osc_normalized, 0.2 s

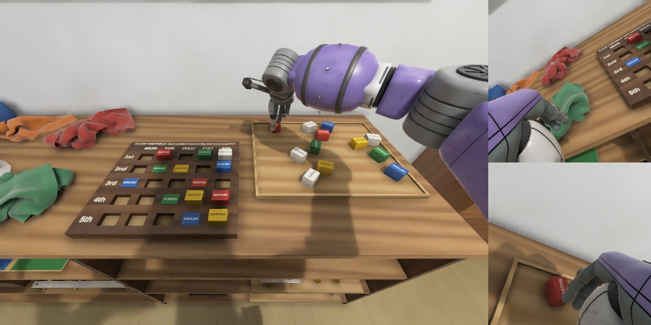R 691 -211 884, 0 0 -100, 86 -52 0, 43, tips 15 18 124, 24 76 126, 6 76 125, -10 40 66. L 300 474 993, 0 0 -100, -100 0 0, 96, tips 15 12 123, 21 -106 124, 4 -106 125, -13 -107 122. Base. Head -10 44. Camera 194 -15 1209, 70 -13 -70, -18 -98 0

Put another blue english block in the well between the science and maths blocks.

[0.035, -0.344, -0.001, 0.001, -0.003, -0.093, 0.09, 0.000, 0.000, 0.000, 0.000, 0.000, 0.000, 0.000, 0.000, 0.000, 0.000, 0.000, 0.000, 0.000, 0.000, 0.000, 0.000, 0.000, 0.000, -1.00, 0.000, 0.000, 0.000, 0.000, 0.000, 0.000, 0.000, 0.000, 0.000, 0.000, 0.000, 0.000, 0.000, 0.000, 0.000, 0.000, 0.000]
